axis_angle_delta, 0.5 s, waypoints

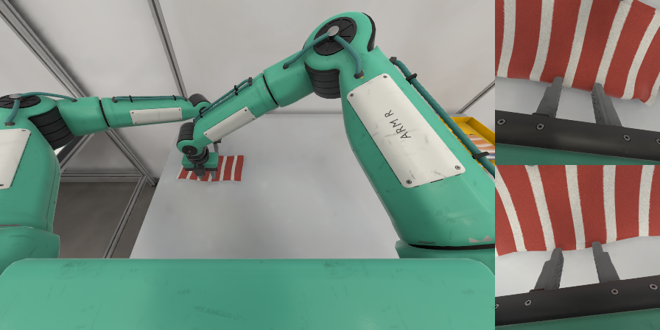R 487 156 834, 9 0 -100, 0 -100 0, 40. L 603 158 835, -9 -1 -100, 0 100 -1, 40. Base. Head 0 52. Camera 131 2 1360, 61 0 -79, 0 -100 0

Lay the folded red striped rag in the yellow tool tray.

right position: 0.6 0.3 -1.9; rotation: -0.07 0.04 -1.00 3.7
left position: 0.0 -0.7 -1.8; rotation: -0.02 -0.08 -1.00 3.2
base: 0.0 0.0 0.0
head: 0.1 0.0
